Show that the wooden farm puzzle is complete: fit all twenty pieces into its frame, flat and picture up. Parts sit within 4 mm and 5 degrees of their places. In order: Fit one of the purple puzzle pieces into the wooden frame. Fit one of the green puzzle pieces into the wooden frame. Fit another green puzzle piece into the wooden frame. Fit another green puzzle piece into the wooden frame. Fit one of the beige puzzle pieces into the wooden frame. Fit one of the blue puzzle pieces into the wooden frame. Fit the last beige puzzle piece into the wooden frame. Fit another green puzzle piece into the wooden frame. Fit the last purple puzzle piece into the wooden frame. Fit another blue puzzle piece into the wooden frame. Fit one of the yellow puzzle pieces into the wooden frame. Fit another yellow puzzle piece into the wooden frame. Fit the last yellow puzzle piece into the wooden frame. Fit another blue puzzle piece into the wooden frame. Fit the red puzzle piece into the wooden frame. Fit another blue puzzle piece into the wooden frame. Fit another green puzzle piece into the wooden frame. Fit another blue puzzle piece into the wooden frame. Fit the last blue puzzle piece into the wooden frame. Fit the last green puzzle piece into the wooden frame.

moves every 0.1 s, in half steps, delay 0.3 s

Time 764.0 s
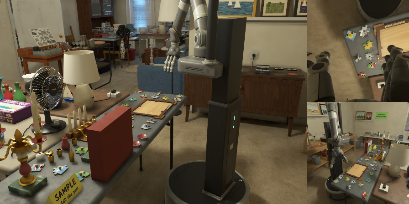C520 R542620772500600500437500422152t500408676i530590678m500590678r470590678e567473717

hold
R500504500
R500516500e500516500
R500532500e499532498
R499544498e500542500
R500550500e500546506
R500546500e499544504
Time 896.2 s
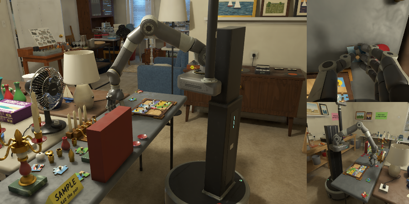C520 R436675675500600500413500548009t500482676i530515678m500515678r470514678e495529652

Rt500503499
R500498500
R500492500
R502484499
R502472501m500496499
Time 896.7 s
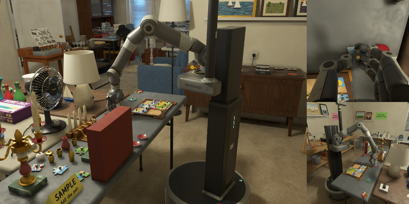C520 R436675675500600500413500548008t500484675i530512677m500515678r470512677e495529652

R503462505
R513458517
R527464534
R542476559
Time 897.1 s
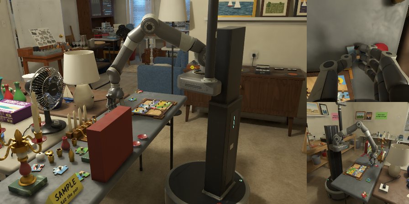C520 R436670675500600500412500548008t500484675i530512677m500515678r470512677e497525652

R555486577e519472541
R564494589e517476549
R570498593e517478560
R573500597e520482563
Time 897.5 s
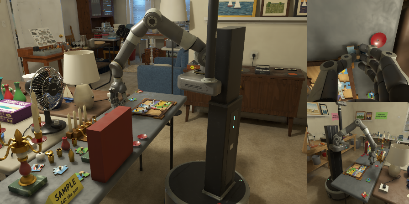C520 R443663685500600500413500548008t500484675i530512677m500515678r470512677e502518659

R573500597499502498500
R570500595
R573500597
R573500597
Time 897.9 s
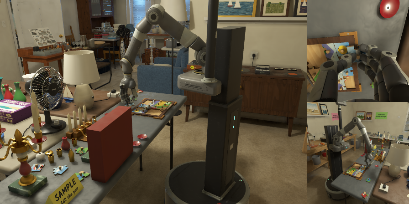C520 R459663706500600500413500549008t500484675i530512677m500515678r470512677e507514673

R570500595
R569502590502502499500
R563504583
R548512564
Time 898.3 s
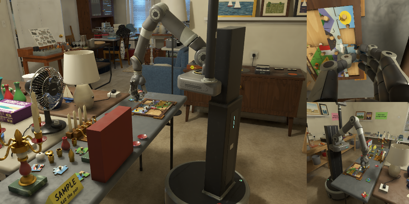C520 R475663727500600500413500549008t500484675i530512677m500515678r470512677e513512688

R532520545
R517526525
R506526509
R502520501
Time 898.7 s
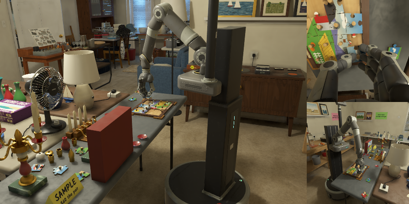C520 R487665744500600500413500550008t500484675i530512677m500515678r470512677e517513699

R500512500
hold
hold
hold
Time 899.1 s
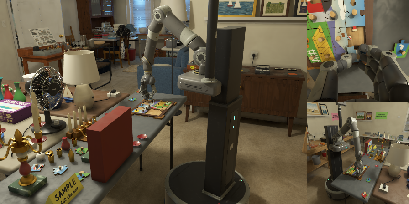C520 R489670746500600500413500550008t500484675i530512677m500515678r470512677e515516702

R500500500502500506500
R500500500504500509500
R502502499504502507500
R500504500
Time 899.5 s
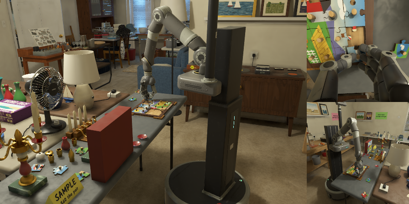C520 R488670746499600501413498550008t500484675i530512677m500515678r470512677e516516703

R500506500
R500506500
R500508500
R500510500
